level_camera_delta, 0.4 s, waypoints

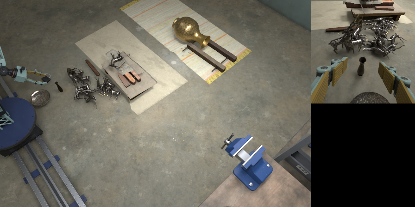R -1084 1804 1317, 68 69 23, 31 1 -95, 90. Base. Camera 2051, -1 87 50, 100 1 0

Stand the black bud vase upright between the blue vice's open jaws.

R500554500499500500500
